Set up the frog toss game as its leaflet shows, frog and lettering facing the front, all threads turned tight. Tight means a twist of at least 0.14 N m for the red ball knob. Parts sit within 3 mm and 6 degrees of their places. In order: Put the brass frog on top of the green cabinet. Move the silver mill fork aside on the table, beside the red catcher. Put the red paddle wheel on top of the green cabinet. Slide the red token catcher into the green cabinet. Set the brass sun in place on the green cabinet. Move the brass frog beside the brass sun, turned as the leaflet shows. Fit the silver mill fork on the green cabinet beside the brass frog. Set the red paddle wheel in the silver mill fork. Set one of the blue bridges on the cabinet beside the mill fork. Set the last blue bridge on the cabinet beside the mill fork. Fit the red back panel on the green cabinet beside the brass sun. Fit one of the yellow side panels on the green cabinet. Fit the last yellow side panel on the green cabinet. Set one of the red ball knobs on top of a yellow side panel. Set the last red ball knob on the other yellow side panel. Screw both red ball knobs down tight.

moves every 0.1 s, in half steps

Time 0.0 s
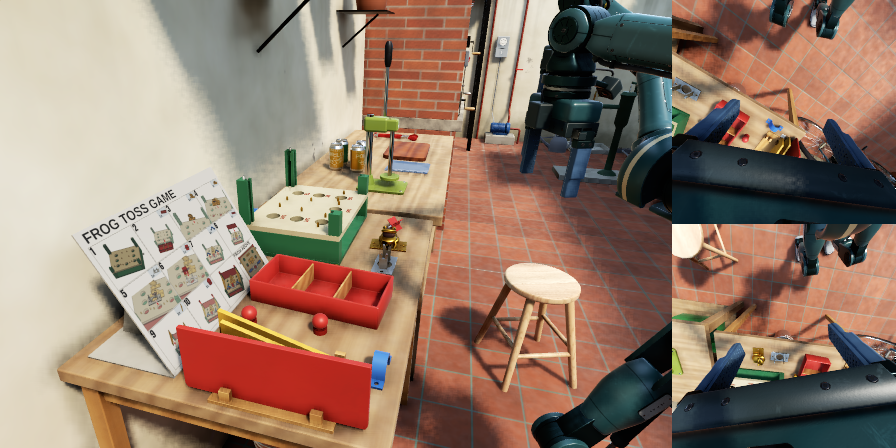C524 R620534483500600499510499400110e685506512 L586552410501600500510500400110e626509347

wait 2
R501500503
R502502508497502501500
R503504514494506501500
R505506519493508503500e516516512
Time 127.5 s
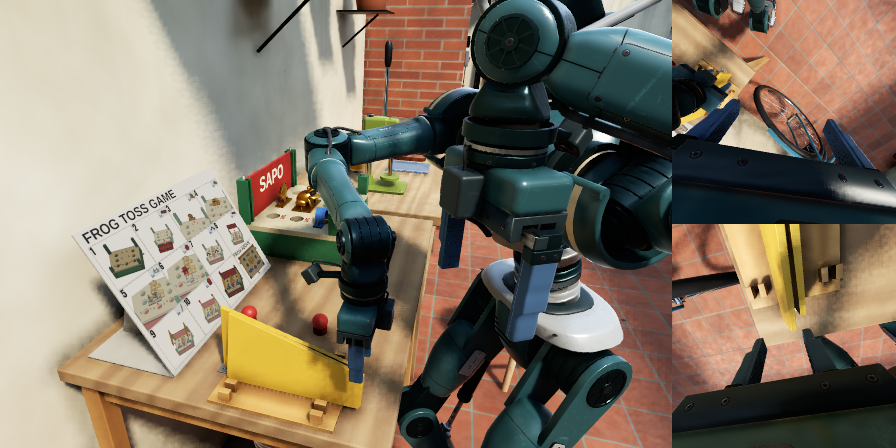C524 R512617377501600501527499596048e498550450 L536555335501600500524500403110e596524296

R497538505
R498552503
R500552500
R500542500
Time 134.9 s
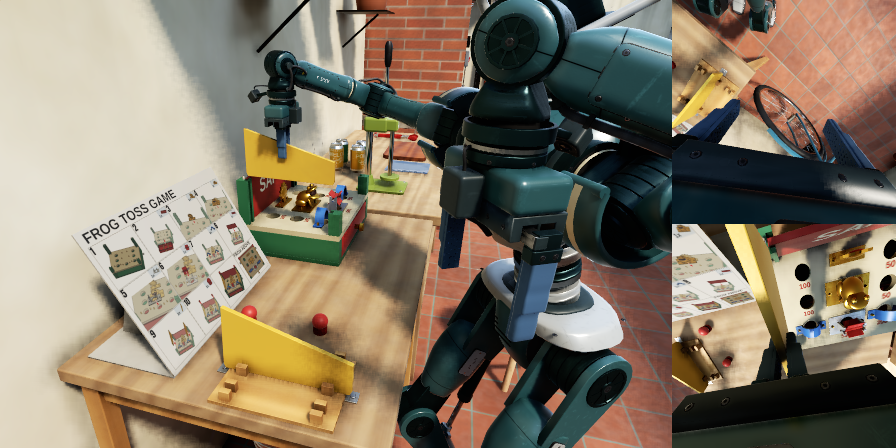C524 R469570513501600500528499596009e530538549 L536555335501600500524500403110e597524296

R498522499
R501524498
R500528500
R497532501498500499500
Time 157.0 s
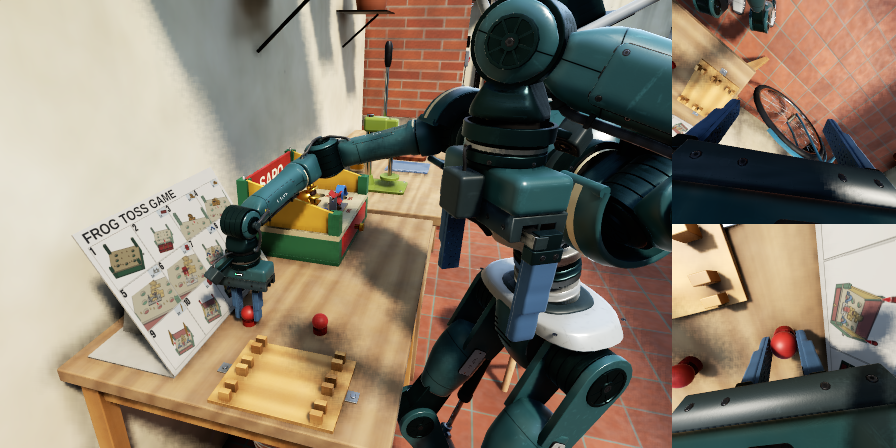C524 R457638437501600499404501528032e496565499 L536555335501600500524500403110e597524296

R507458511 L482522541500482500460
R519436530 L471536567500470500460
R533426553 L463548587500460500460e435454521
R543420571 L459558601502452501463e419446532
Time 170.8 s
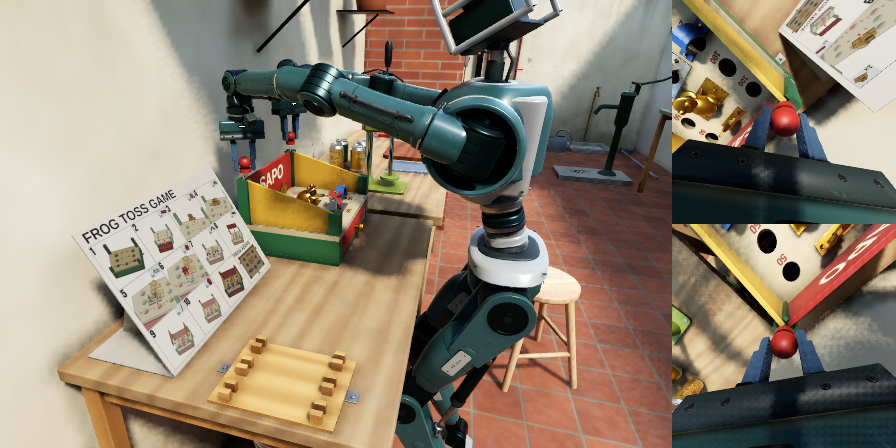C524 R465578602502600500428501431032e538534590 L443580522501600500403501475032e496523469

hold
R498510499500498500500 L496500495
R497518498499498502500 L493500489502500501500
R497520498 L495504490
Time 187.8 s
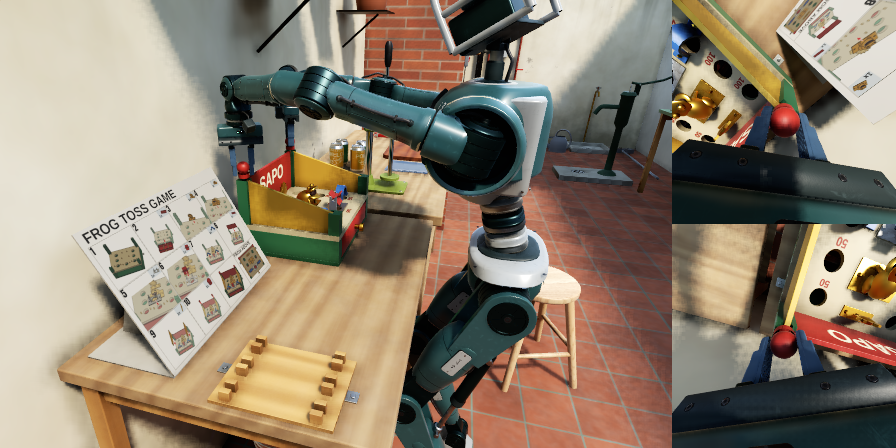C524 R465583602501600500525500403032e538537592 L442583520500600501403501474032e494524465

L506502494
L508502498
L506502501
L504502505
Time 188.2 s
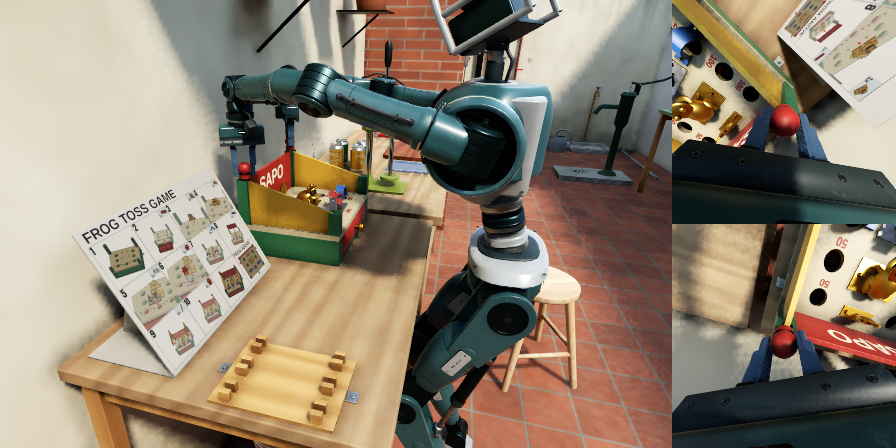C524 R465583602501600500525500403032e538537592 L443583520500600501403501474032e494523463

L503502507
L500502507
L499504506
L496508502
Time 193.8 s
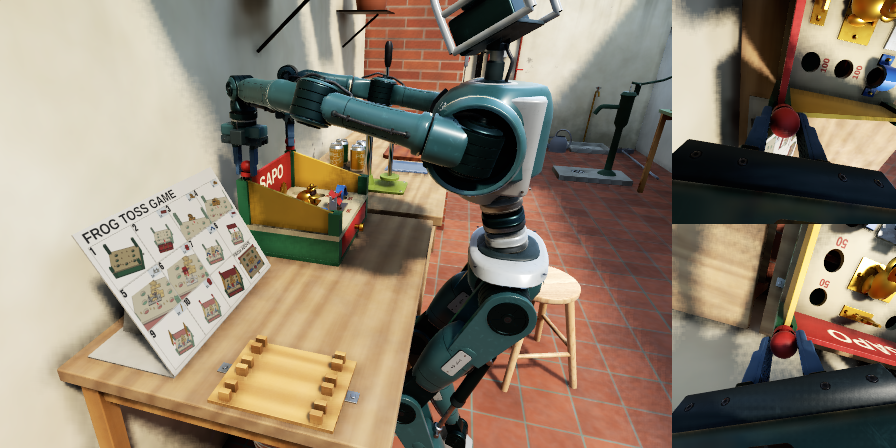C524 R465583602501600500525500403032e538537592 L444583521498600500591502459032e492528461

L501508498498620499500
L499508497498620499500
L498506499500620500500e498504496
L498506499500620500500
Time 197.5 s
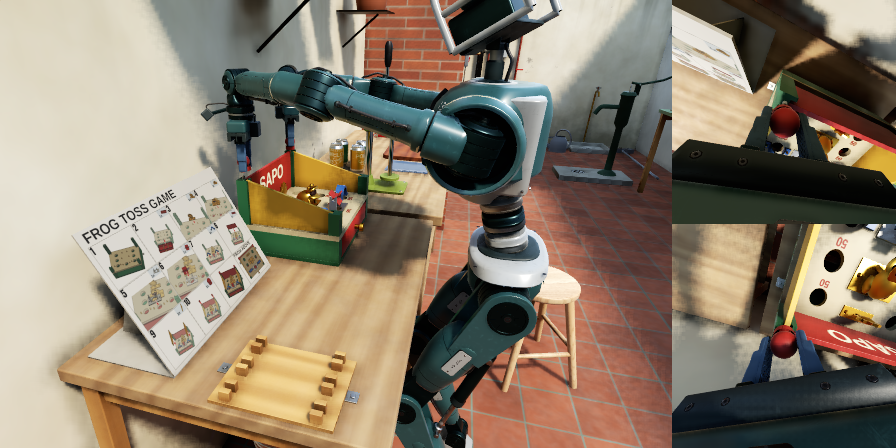C524 R465583602501600500525500403032e538537592 L444579521501600499497501600032e494525465

L502498497501382498500
L502500497500382500500
L501500498500380500500
L503498499500380500500
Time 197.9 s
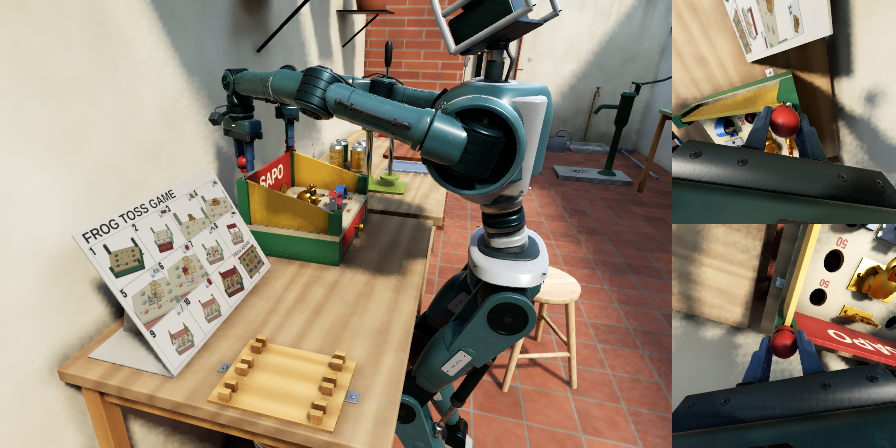C524 R465583602501600500525500403032e538537592 L444579521502600500423501564032e494524465

L503498499500380500500
L503498499500386500500e506484499
L501500498500408500500
L503500499501434498500
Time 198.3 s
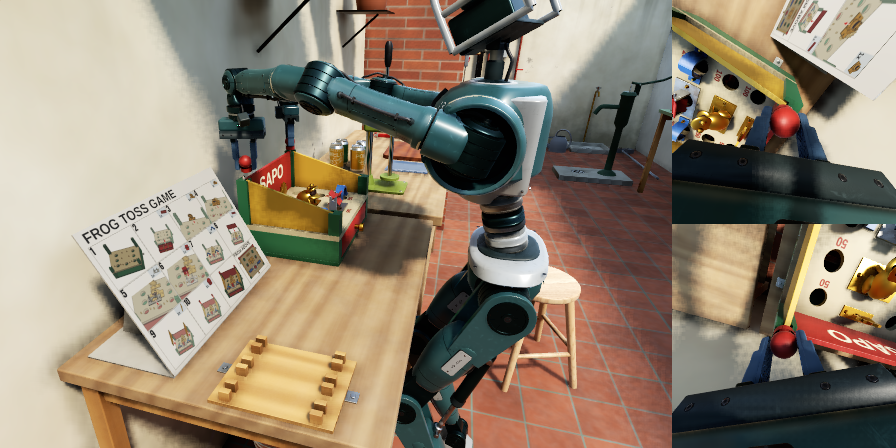C524 R465583602501600500525500403032e538537592 L444579521501600501401501490032e495522464

L503500499501464498500
L499498497500486500500
hold
hold
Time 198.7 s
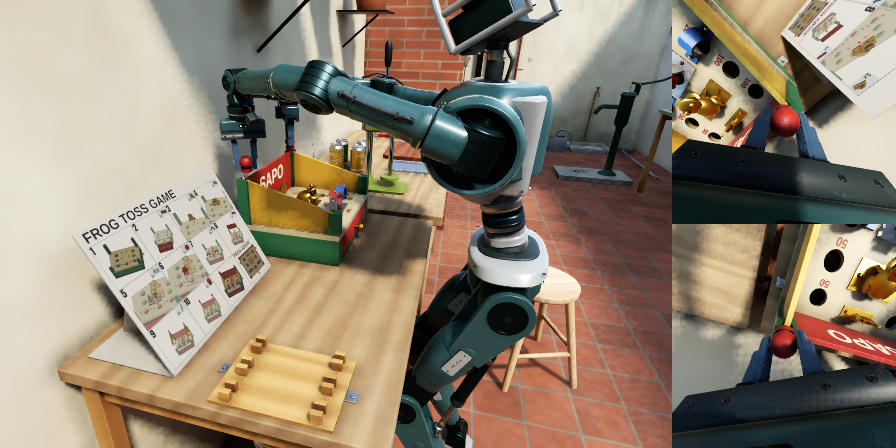C524 R465583602501600500525500403032e538537592 L444579521502600501404502474032e495521464

L492502498499502502500
L486506496498502503500
L489510495
L494510499
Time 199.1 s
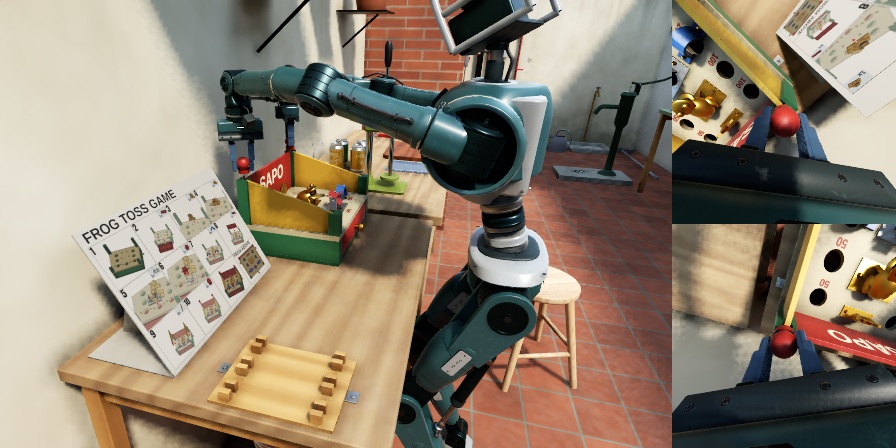C524 R465583602501600500525500403032e538537592 L442580520500600500403500475032e495523466

L498510499
L500508500
L501504498
hold
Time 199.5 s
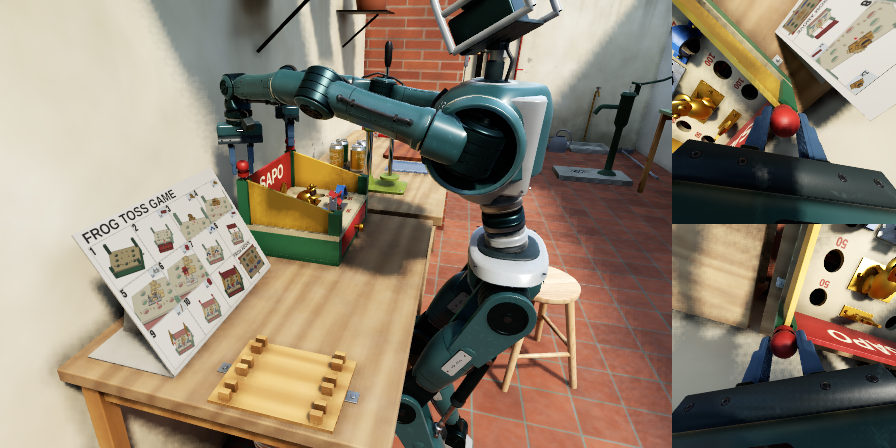C524 R465583602501600500525500403032e538537592 L442582520500600500403500475032e495524466

hold
hold
L501504498
L501506498
hold
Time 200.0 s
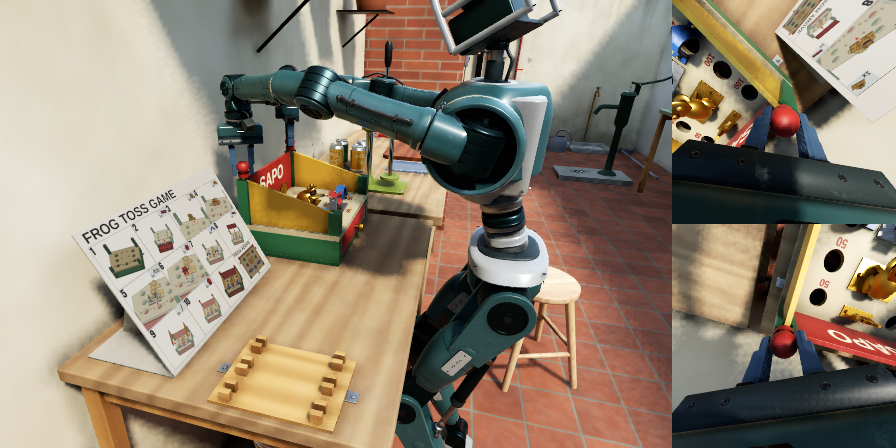C524 R465583602501600500525500403032e538537592 L442583520500600500403500475032e494524465

hold
hold
L501504498
L501506498
hold
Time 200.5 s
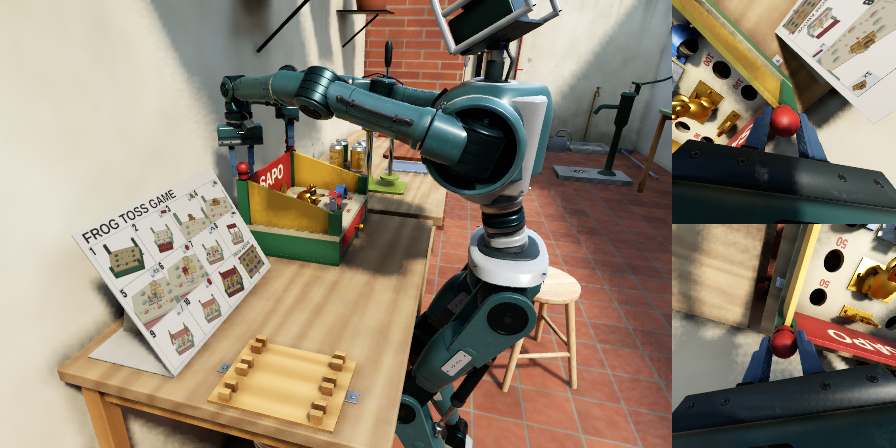C524 R465583602501600500525500403032e538537592 L442583520500600501403500475032e494524465

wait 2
L501502498
hold
L502502501
L500502500
L499502497
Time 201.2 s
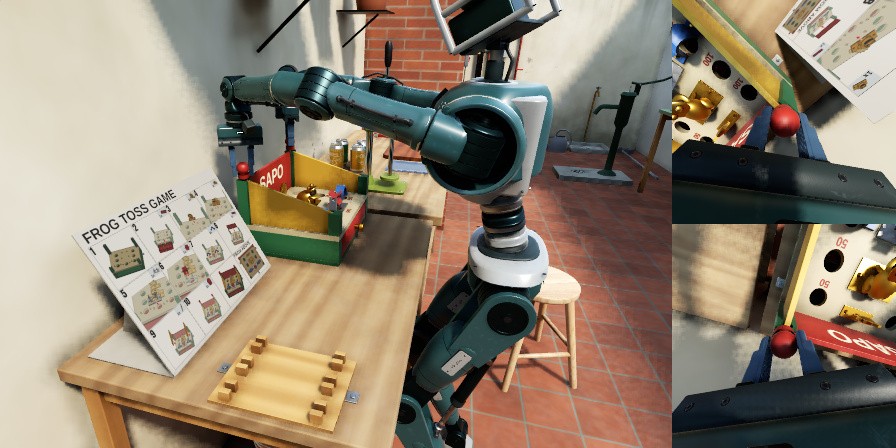C524 R465583602501600500525500403032e538537592 L442583520500600501403500475032e494524466

L500502496
L503502495
L504502498
L503502499
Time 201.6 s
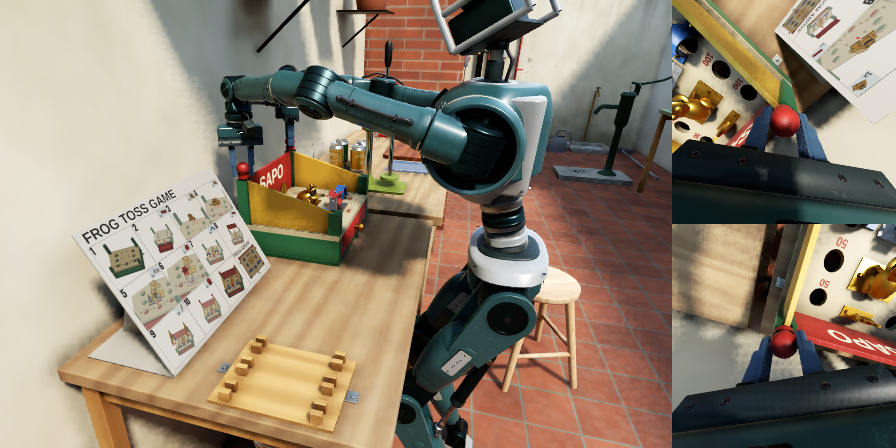C524 R465583602501600500525500403032e538537592 L442583520500600501403500475032e494524465

L503506499
L501508498
L501510498
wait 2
L501506498
L501502498
L502502501
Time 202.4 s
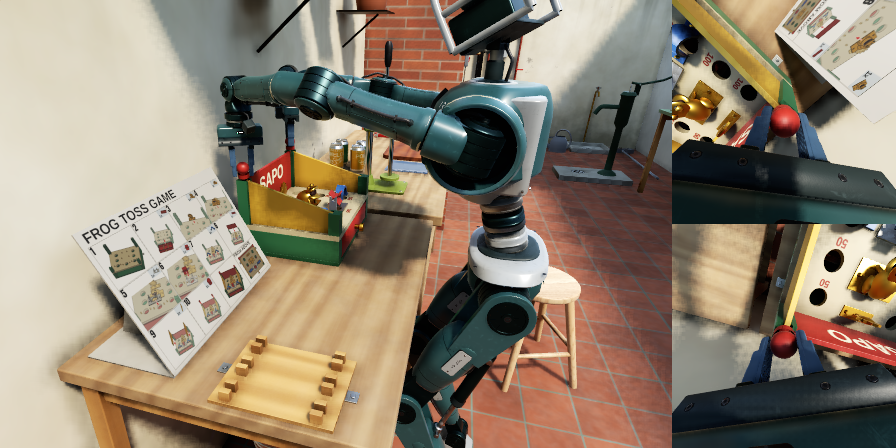C524 R465583602501600500525500403032e538537592 L442583520500600501403500475032e494524465

hold
L499502502
L498502499
L498502496
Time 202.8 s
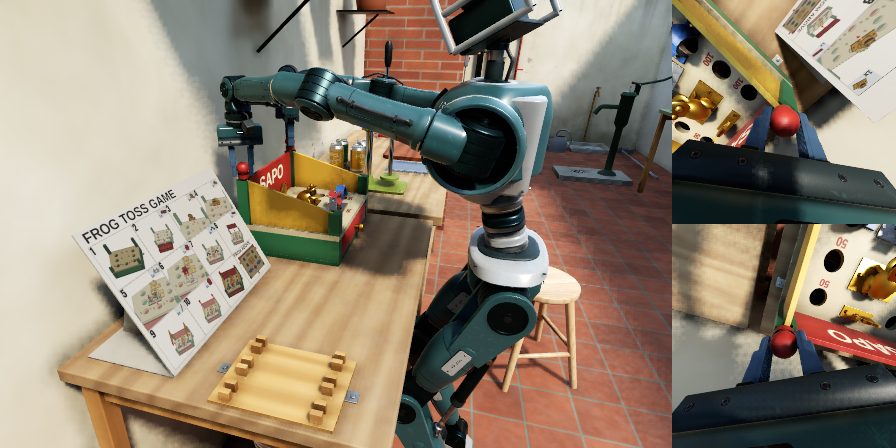C524 R465583602501600500525500403032e538537592 L442583521500600500403500475032e494525466

L498502492502498501500
L501502494
L504502493
L507502497
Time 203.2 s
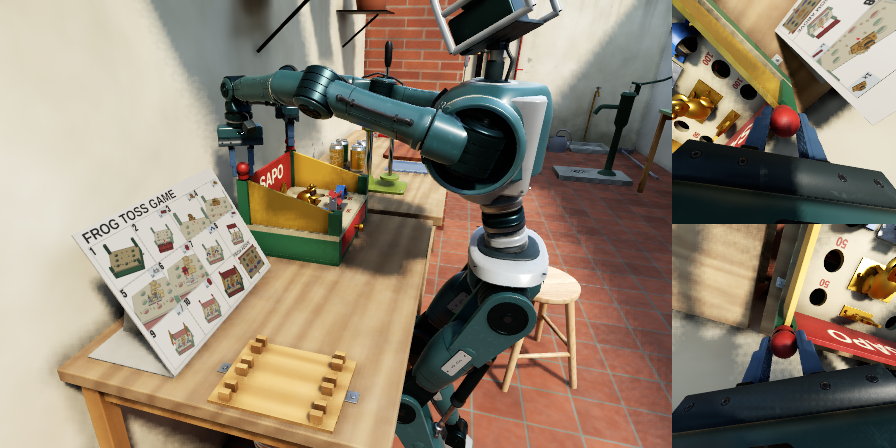C524 R465583602501600500525500403032e538537592 L442583520499600501403500474032e494524464

L506502499
L503502502
L502504504
L501508503
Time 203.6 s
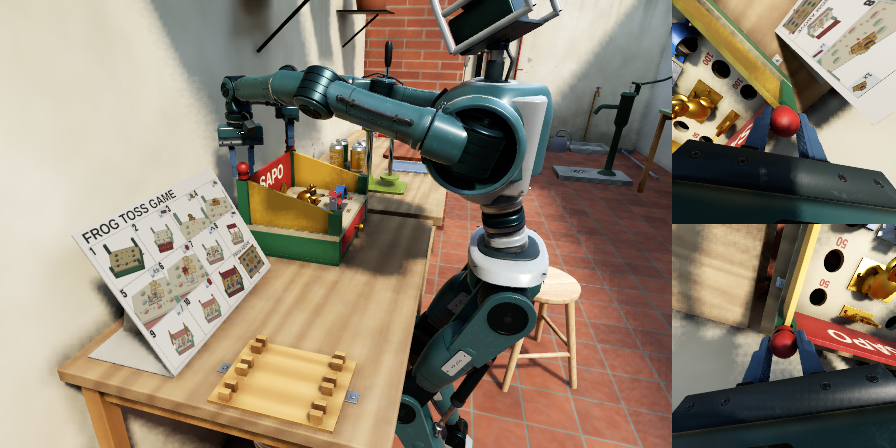C524 R465583602501600500525500403032e538537592 L442583520499600501404500474032e494524465

L501510498
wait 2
L501506498
L501502498
L502502501
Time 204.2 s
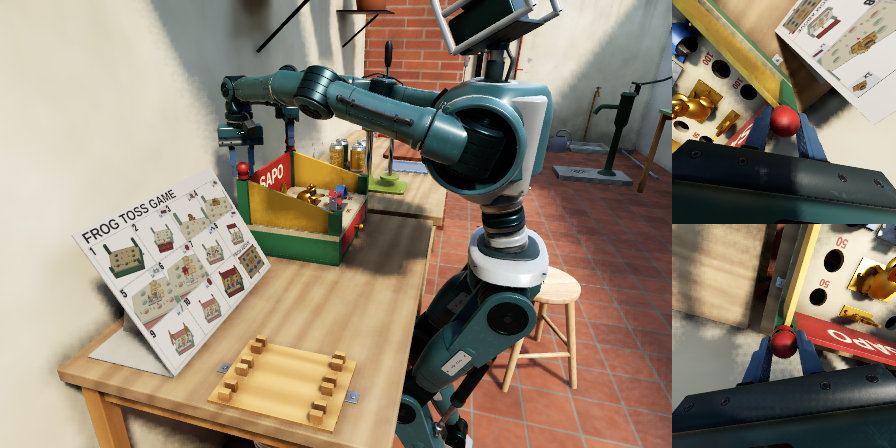C524 R465583602501600500525500403032e538537592 L442583520499600501403500474032e494524465

L502502504
L501502503
L497502501
L497502498
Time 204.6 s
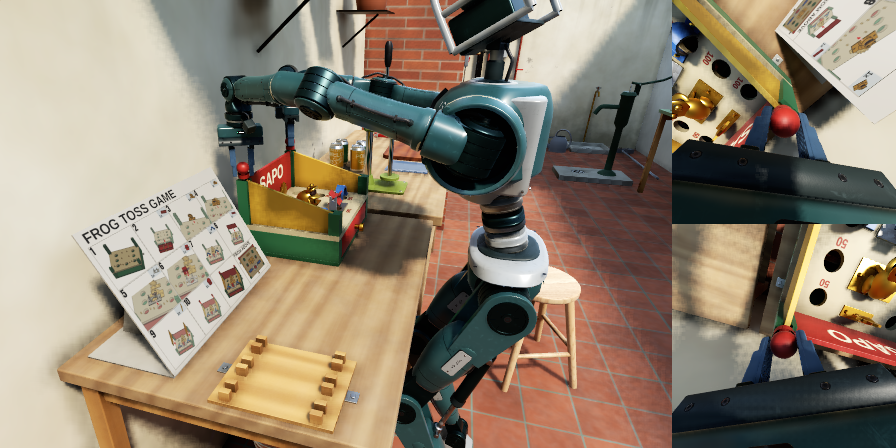C524 R465583602501600500525500403032e538537592 L442583520500600501404500474032e494525466

L496502495
L497502493
L501502491
L502502492
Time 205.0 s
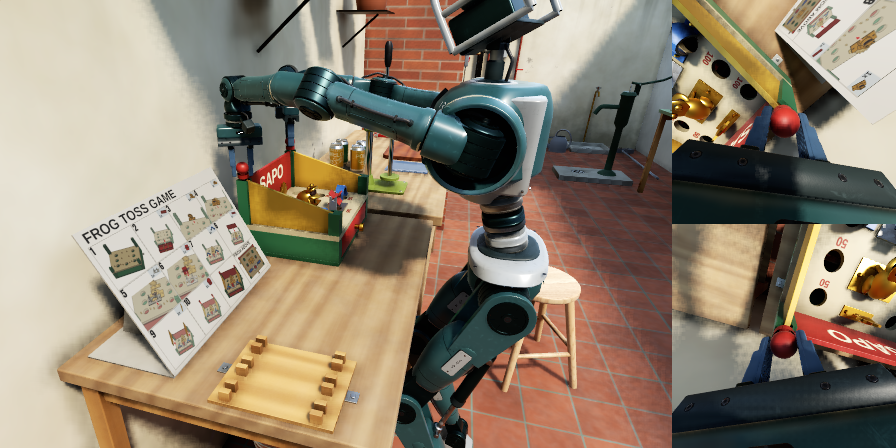C524 R465583602501600500525500403032e538537592 L442583520500600501403500474032e494524465

L504502493
L507502497
L507502500
L505504503
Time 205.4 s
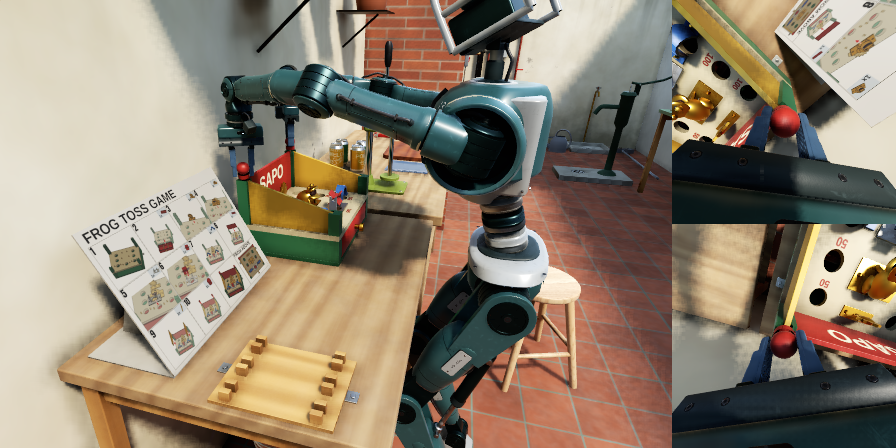C524 R465583602501600500525500403032e538537592 L442583520499600501404499474032e494523463

L506504506
L503504507
L500504507
L500508504
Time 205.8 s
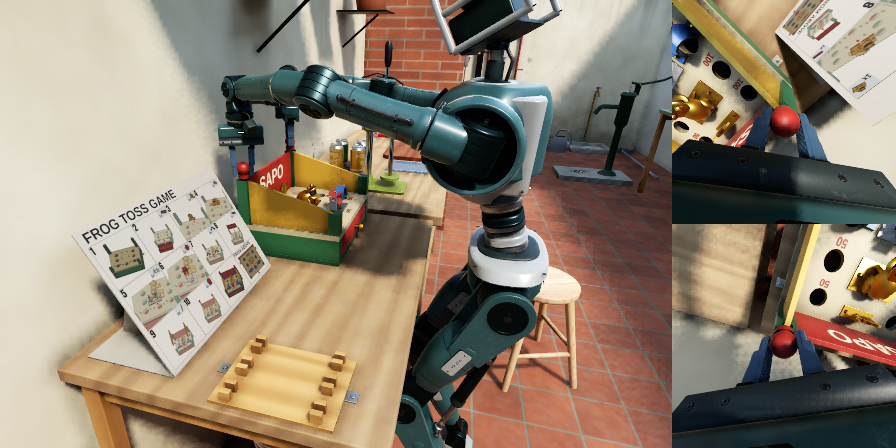C524 R465583602501600500525500403032e538537592 L442583520499600500404500474032e494524465

L500512500
L502510497
hold
hold
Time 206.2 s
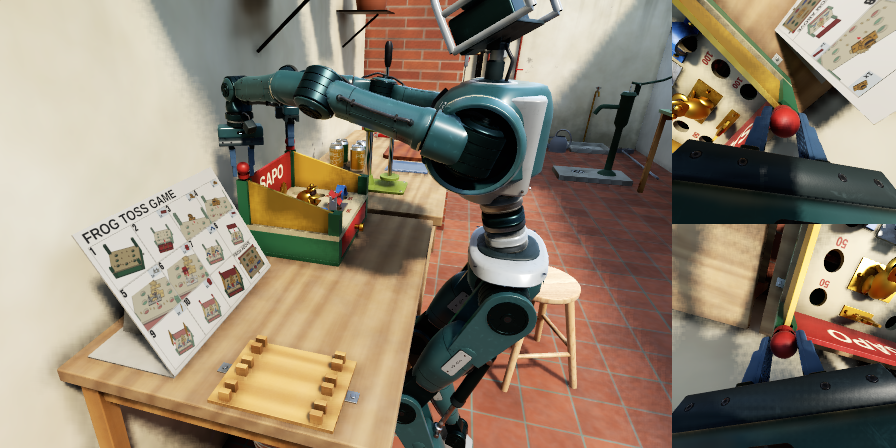C524 R465583602501600500525500403032e538537592 L442583520499600501403499474032e494524465

L501506498
L501502498
L503502502500500500500
L504502505
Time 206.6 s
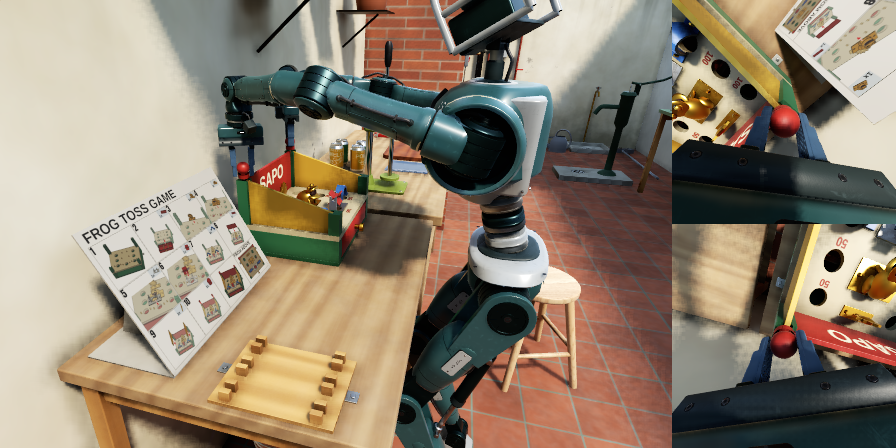C524 R465583602501600500525500403032e538537592 L442583520499600501404499474032e494524465

L501502506
L498502503
L497502501
L496502495
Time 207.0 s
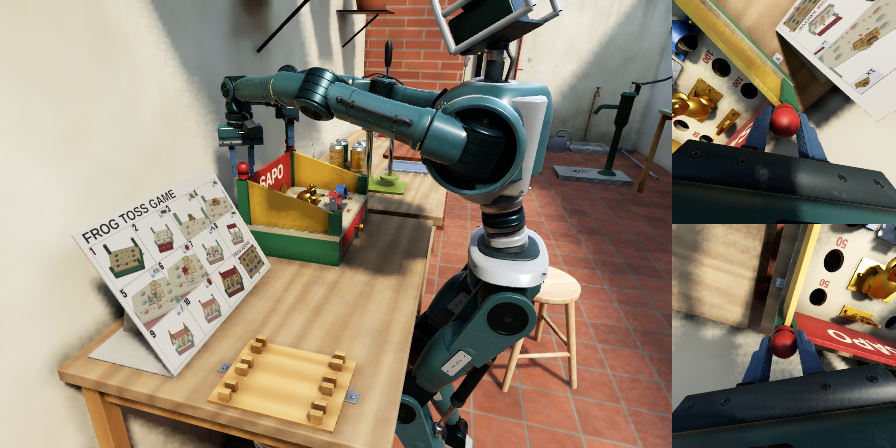C524 R465583602501600500525500403032e538537592 L442584521499600501403500474032e494525466

L495502492
L495502490
L497500486
L498500485
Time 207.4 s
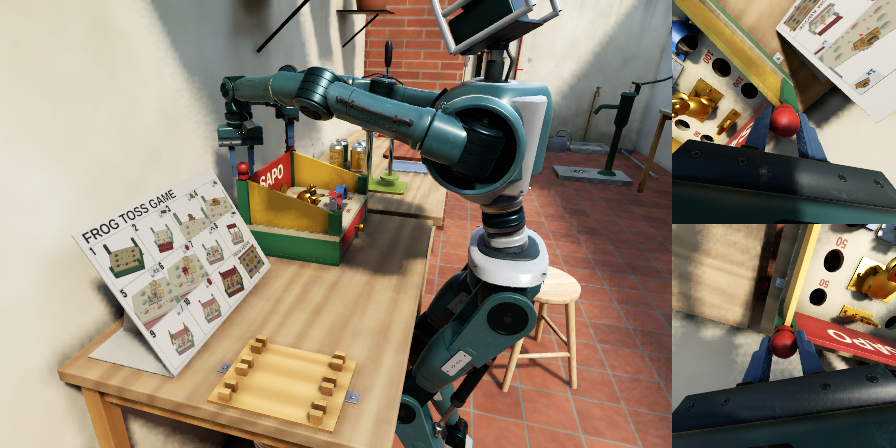C524 R465583602501600500525500403032e538537592 L442584521500600502403500474032e494525465

L501502487
L504502486
L506502487
L507502488
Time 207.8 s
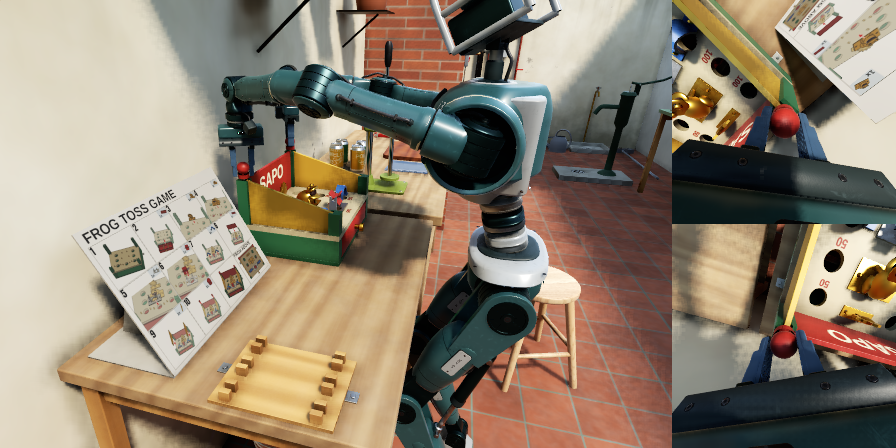C524 R465583602501600500525500403032e538537592 L442584521498600502403499474032e494523464

L510502492
L510502495
L509502496
L508502498
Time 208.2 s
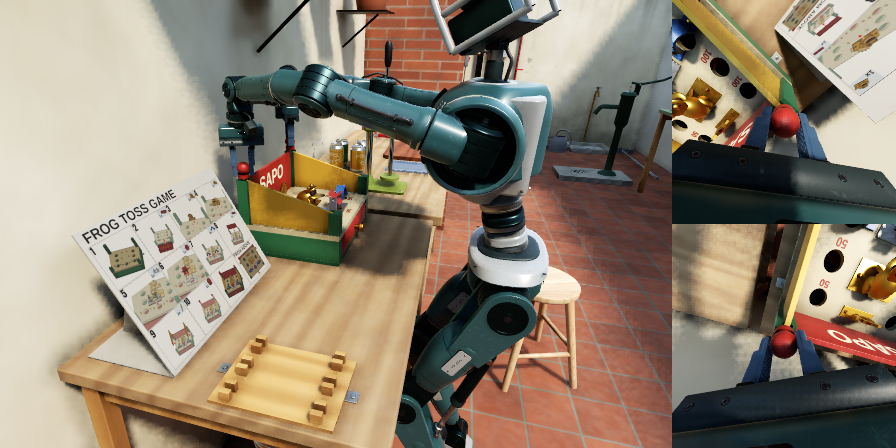C524 R465583602501600500525500403032e538537592 L442584521498600501404498474032e494523464

L507502500
L504502500
L503506495
L502510492
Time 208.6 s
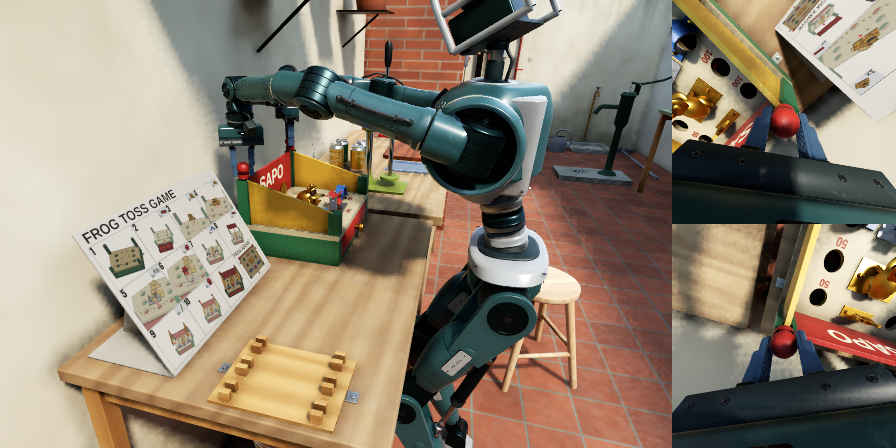C524 R465583602501600500525500403032e538537592 L442584521499600501403499474032e494524465

hold
hold
L502506497500522500500
L503504499500548500500
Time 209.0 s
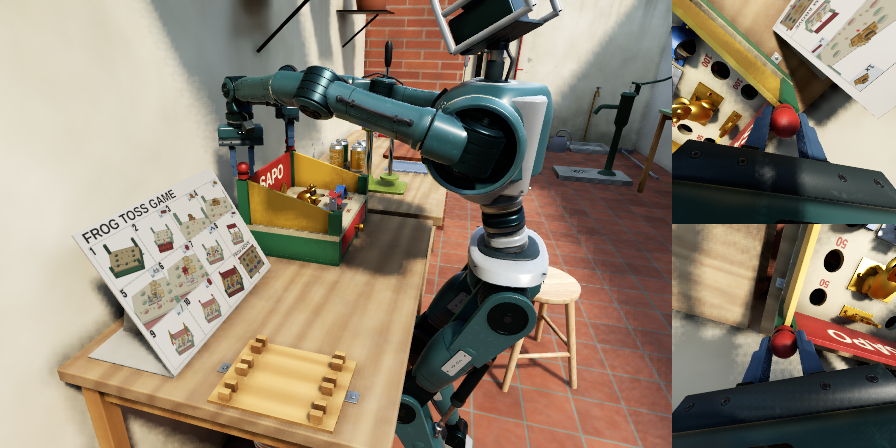C524 R465583602501600500525500403032e538537592 L442584521499600502401499484032e494524465

L501502498501580498500
L499502497501604498500
L500502496500618500500
L503502495500620500500
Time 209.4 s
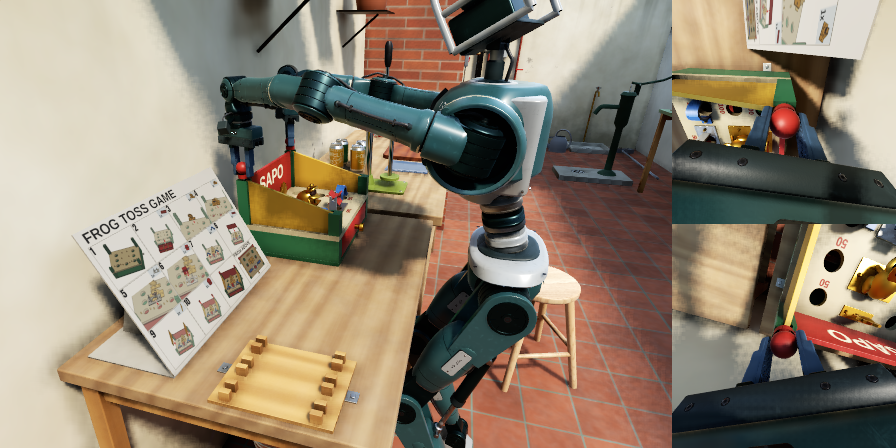C524 R465583602501600500525500403032e538537592 L442584521500600502411499545032e494526464

L501502498500618500500
L502504501500618500500
L500506500500620500500
L500508500501620498500
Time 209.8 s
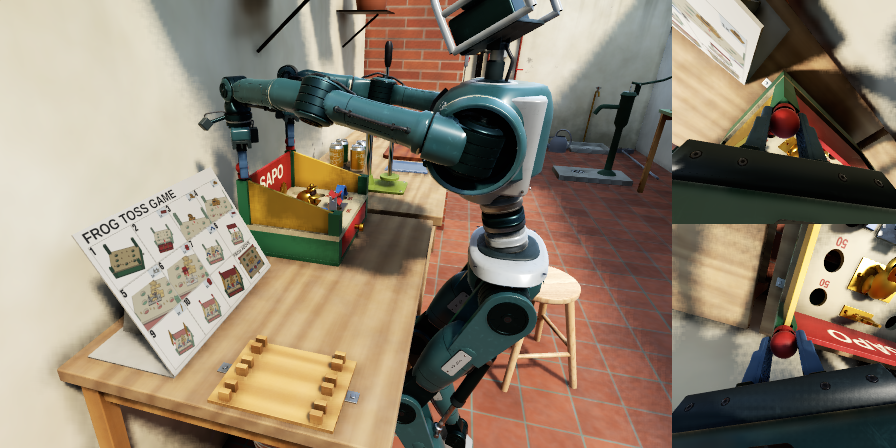C524 R465583602501600500525500403032e538537592 L442584521502600501485499599032e493528465

L498508499501620498500
L500510500503620499500
L499510502503620499500
L499510502501620498500
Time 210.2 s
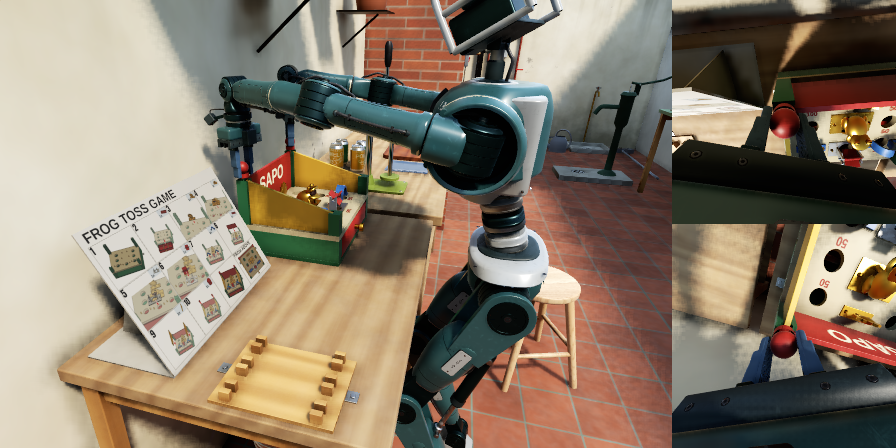C524 R465583602501600500525500403032e538537592 L442584521503600499565499576032e493530467

L501510503500620500500
L501510503501622498500
L502510504501622498500e500500500
L502510504501620498500
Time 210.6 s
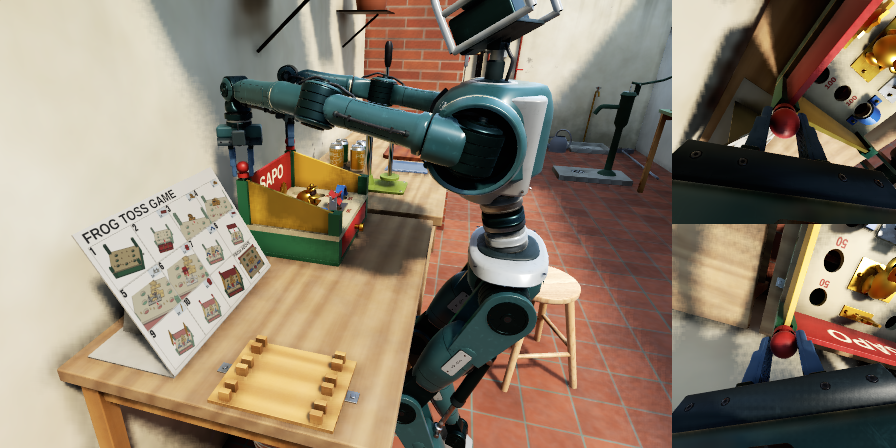C524 R465583602501600500525500403032e538537592 L442584521501600498600499502032e493530467

L503510502501620498500
L503510502499622497500
L505510503499622497500
L505510503499620497500
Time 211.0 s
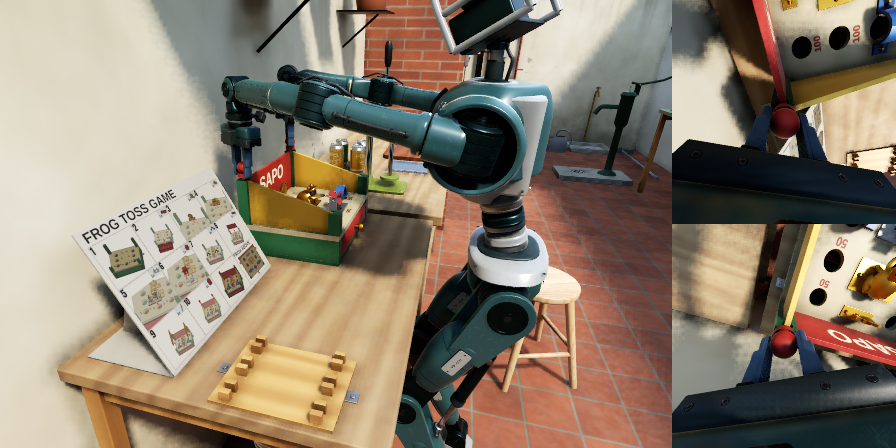C524 R465583602501600500525500403032e538537592 L442584521499600498567500426032e493530465

L506510501499620497500
L506510501498620499500
L504510500498620499500
L506508499498616499500
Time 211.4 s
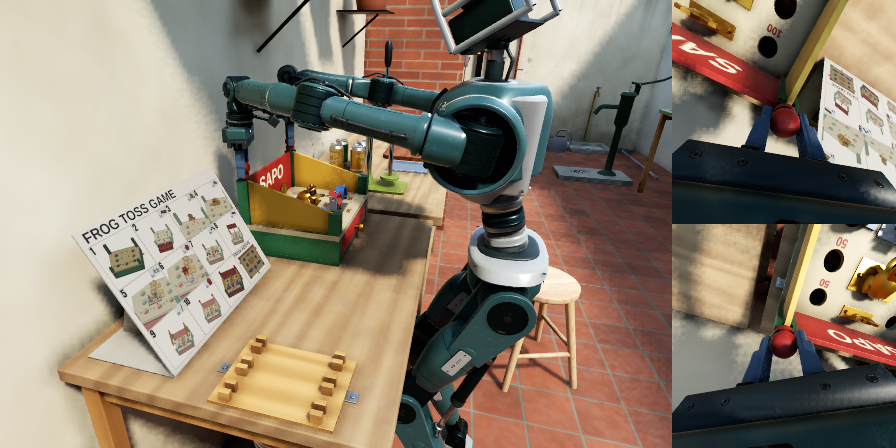C524 R465583602501600500525500403032e538537592 L442584521498600500489500401032e492530463

L506502499498596499500
L506496499498570499500
L506496499498540499500
hold
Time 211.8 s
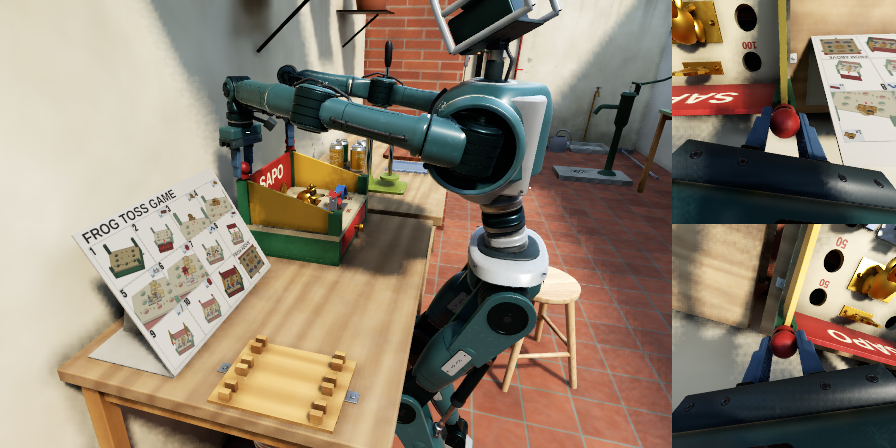C524 R465583602501600500525500403032e538537592 L442584521498600500448499414032e492531462

hold
hold
R499498497500500500510 L504498498500500500510
R500500500500500500515 L504500498500500500515
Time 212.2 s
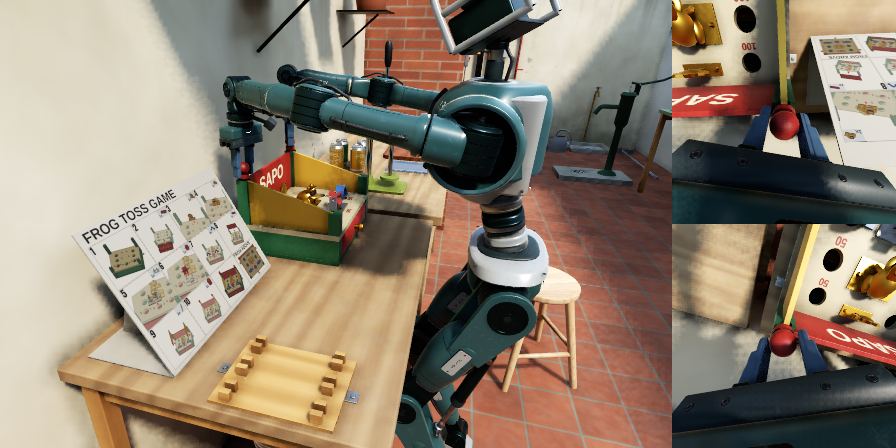C524 R464582601501600500525500403041e538537592 L442584521498600500448499415039e492531462

R502504501 L501500498
hold
hold
R502500501500496500500 L500500500500496500500
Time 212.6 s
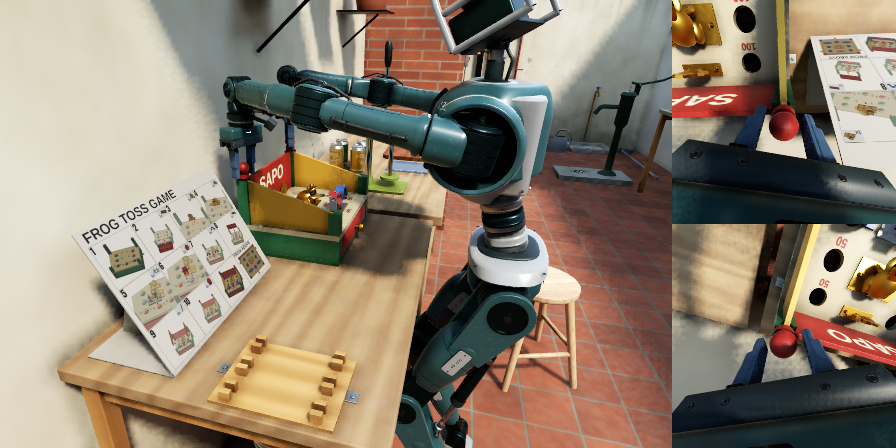C524 R465583602501600500525500403047e538537592 L442584521498600500448499414047e492531462

R500500500500476500500 L500498500500476500500
R500500500500452500500 L500500500500450500500
R498500499500420500500 L500500500500420500500
R500500500502394501500 L501500498500394500500e504490512
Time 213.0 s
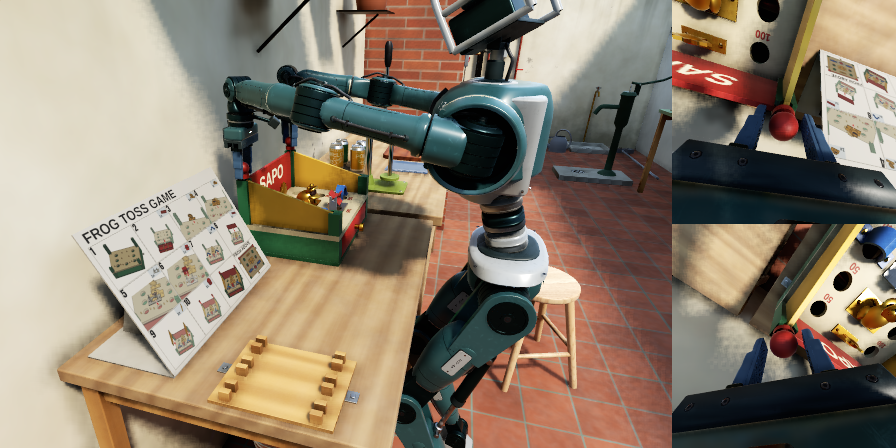C524 R464583602501600500563499422047e538537591 L442584521498600499489499401047e492531463

R499500497502382501500 L502498501500382500500
R501500498500380500500 L500498500500380500500
R499500497500380500500 L500500500500380500500
R500500500502378501500 L501502498500378500500
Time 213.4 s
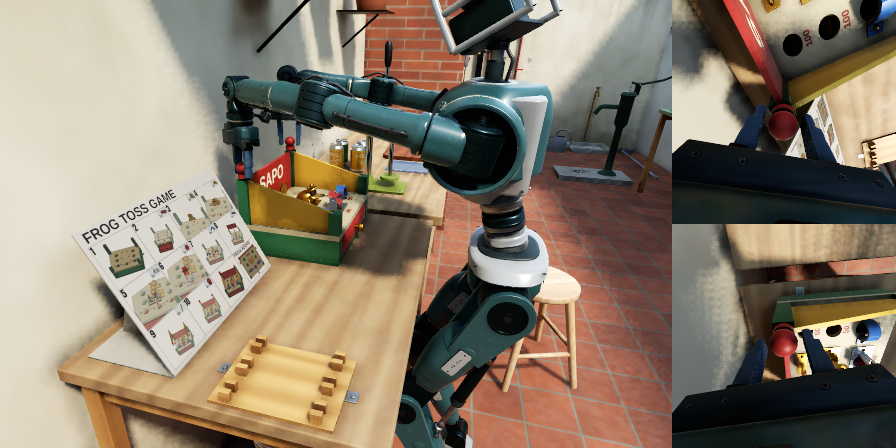C524 R464583601501600500600499498047e538537592 L442584521500600497569498428047e493530466

R500500500502378501500 L502500501500378500500
R502500501500380500500 L502500501500380500500
R501500498500378500500 L500500500499380502500
R501500498502378501500 L500502500499378502500
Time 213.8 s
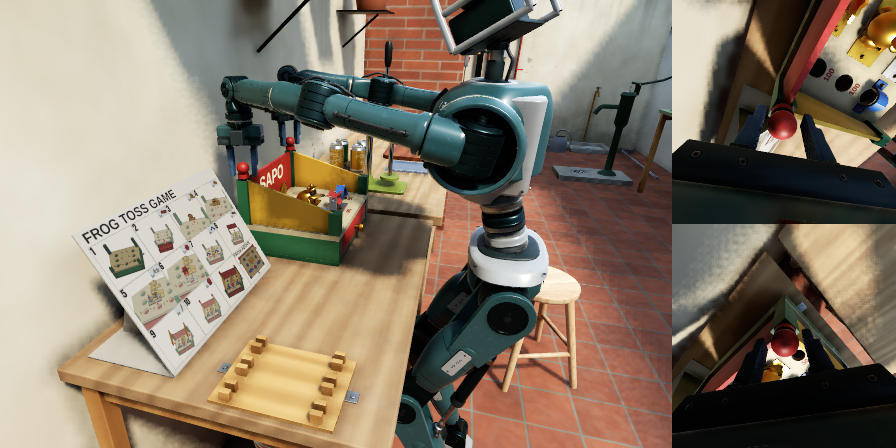C524 R465583601501600499565500576047e538537592 L442584521502600497600498506047e494530467

R503500499502380501500 L500500500500378500500
R502500501500380500500 L500500500500380500500
R502500501500378500500 L500500500500380500500
R500500500500378500500 L499500502500380500500
